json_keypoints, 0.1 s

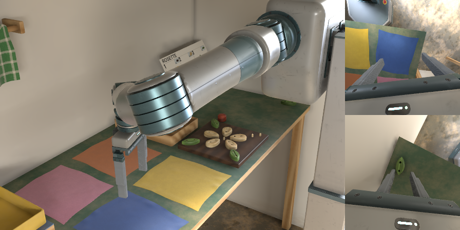R 315 -726 73, 6 -20 -98, -28 94 -21, 50. L 336 471 223, 0 0 -100, -27 96 0, 128. Base. Camera -330 1215 890, 52 -74 -43, -82 -57 -2
{"right": {"points": [307.9, -702.2, 190.0, 324.7, -758.6, 79.8, 305.4, -693.3, 65.4]}, "left": {"points": [336.1, 471.5, 342.6, 316.8, 542.8, 222.6, 356.0, 400.1, 222.7]}, "base": [0.0, 0.0, 0.000]}

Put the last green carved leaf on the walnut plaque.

{"right": {"points": [303.5, -721.4, 172.9, 320.5, -778.4, 63.0, 301.2, -713.1, 48.2]}, "left": {"points": [336.3, 471.6, 342.6, 316.9, 542.8, 222.5, 356.2, 400.1, 222.7]}}
